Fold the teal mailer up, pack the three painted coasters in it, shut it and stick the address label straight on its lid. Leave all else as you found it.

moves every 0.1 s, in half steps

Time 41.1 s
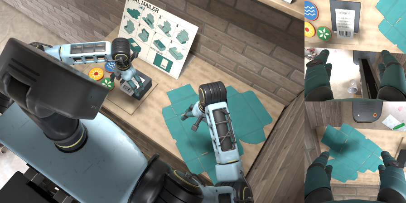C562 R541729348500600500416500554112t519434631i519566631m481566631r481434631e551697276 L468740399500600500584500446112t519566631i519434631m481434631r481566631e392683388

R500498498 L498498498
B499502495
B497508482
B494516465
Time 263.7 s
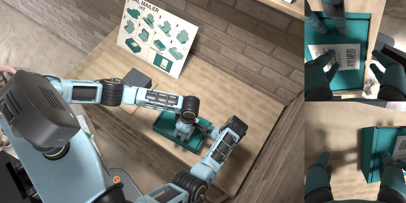C562 R562782350482598511417478551112t518434631i519566631m481566631r481434631e523716286 L529778358496600493449492415080t519545631i519449631m481452631r481545631e456714373

hold
Li500505500m500494499
L496498502t500499500i500505500m500503500r500499500
L496482504m500506501
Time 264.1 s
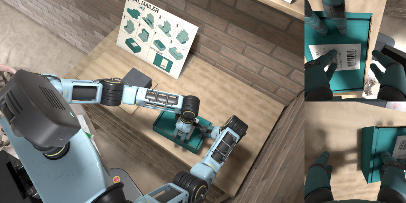C562 R562782350481598511417478551112t518434631i519566631m481566631r481434631e523716286 L529778358496600493449492415076t519545631i519453631m481447630r481545631e456714373

Ri500499500 L498474506500500500500t500496500i500506501m500512501r500496500
L500476508t500494500i500510500m500511501r500489500
L502486510502500500500t500486499i500522499m500521500r500478498
R498502498498502498500 L504494512502500500500t500497500i500504500m500504500r500497500
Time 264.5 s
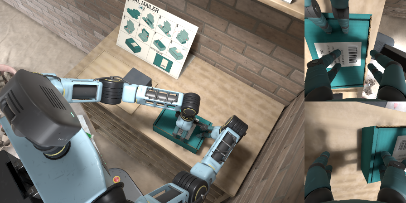C562 R562782350481598511416478551112t518434631i519566631m481566631r481434631e523716286 L529774359496600493449492415058t519538631i519463631m481460632r481535631e456713375

L506498512504500498500t500498500i500501500m500504500r500501500
L506500512r500506500
L504502512t500497500i500501500m500503500r500499500
L504502512502500498500i500502500r500498500
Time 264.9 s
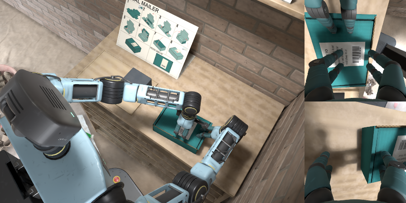C562 R562782350482598511417478551112t518434631i519566631m481566631r481434631e523716286 L531774361497600495448494415054t519536631i519465631m481464632r481535631e456712374

Ri500500501 L506502512504500498500t500495500i500504500m500505500r500495500
L506502512i500505499m500505499
L506502512504500498500t500490498i500516497m500515497r500485497
Rm500494503 L504502510t500497499i500505499m500505499r500495499
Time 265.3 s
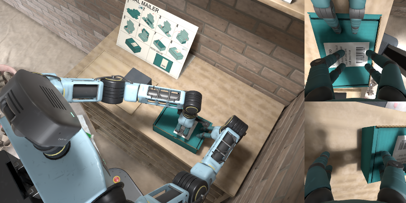C562 R562782350482598511417478551112t518434631i519566631m481566631r481434631e523716286 L532775363498600496448496414042t519530631i519471630m481470631r481529631e457711374

L504502512t500490498i500514497m500515497r500485497
L504502512502500498500t500499501i500499501m500500501r500500501
L506502512504500498500t500494500i500508499m500508499r500492499
Ri500499500m500493502 L504502512504500498500t500499501i500498502m500498502r500502502
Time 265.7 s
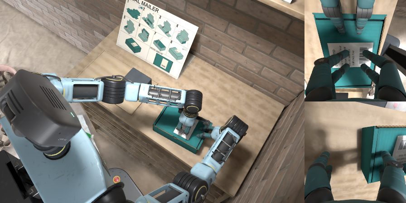C562 R562782350481598511417478551112t518434631i519566631m481567631r481434631e523716286 L533775365499600498448497414029t519524630i519479630m481479630r481521630e458710374

L504502512t500496500i500501501m500502501r500499501
L504502512502500498500t500496499i500505499m500506499r500495499
Ri500499500 L504506510502500498500t500490497i500516495m500517495r500484495
L502514506t500498500i500504499m500504499r500496499
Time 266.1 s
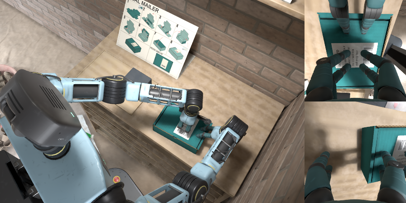C562 R562782350481598511417478551112t518434631i519566631m481566631r481434631e523716286 L534776367499600499448499414017t519518629i519485629m481485629r481516629e459710373

L500520504t500503502i500495502m500495502r500505502
L498520500m500490503
Rm500493502 L498514500t500506501i500490502m500490502r500510502
L498508500i500494501r500506501
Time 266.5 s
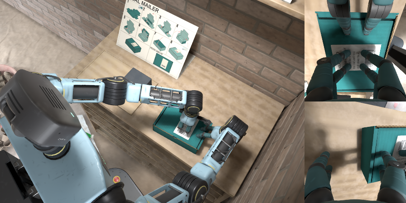C562 R562782350482598511417478551112t518434631i519566631m481566631r481434631e523716286 L535778367500600500448499414023t519521631i519482630m481483630r481520631e459709372

Li500494501m500493501
Li500493501m500492501
Lt500503500i500489502m500488502r500503500
Li500488502m500487502r500504500
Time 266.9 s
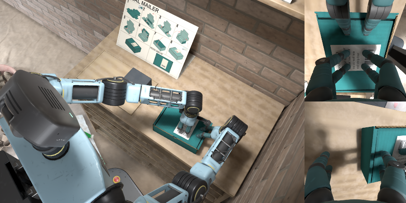C562 R562782350482598511417478551112t518434631i519566631m481566631r481434631e523716286 L535778367500600500448500414027t519523631i519480630m481480630r481523631e460709371

Li500488502m500487502r500504500
Li500488502m500488502r500502500
Lt500503500i500486502m500485502r500503500
Li500486502m500486502
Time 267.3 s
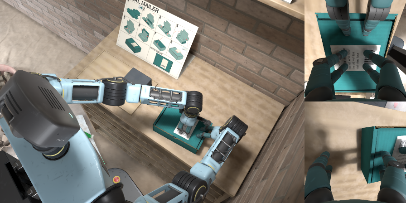C562 R562782350482598511417478551112t518434631i519566631m481566631r481434631e523716286 L535778367500600500448500414036t519526631i519474630m481474630r481527631e460709371

Li500487501m500486501
Li500489501
Lt500503500i500488501m500487501r500503500
Ri500500501m500494503 Li500489501
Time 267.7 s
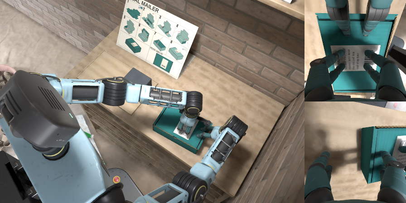C562 R562782350482598511417478551112t518434631i519566631m481566631r481434631e523716286 L535778367501600500448500414044t519529631i519468631m481466631r481529631e460709371

Lt500505500i500486500m500488500r500505500
Li500488500m500489500
Lm500491500
Ri500500499 Li500493500m500494501
